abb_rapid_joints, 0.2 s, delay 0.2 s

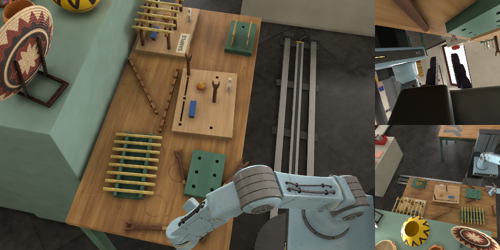R joints -24 47 -2 106 -51 87 -37, 445 72 93, -42 -65 -64, 81 -59 6, 25. Torso joints 507. Base. Camera 453 476 1294, 10 -52 -85, -98 -19 0
MoveAbsJ [-23.9,47.2,-1.5,105.7,-51.5,87.4,-37.3], vmax, fine, tool0;
g_MoveTo 24.9;
Set_torso [507.4];
Set_base [0.0,0.0,0.0];

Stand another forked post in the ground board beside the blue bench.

MoveAbsJ [-27.6,55.4,0.2,100.0,-51.7,92.1,-39.6], vmax, fine, tool0;
Set_base [0.0,-0.1,0.0];
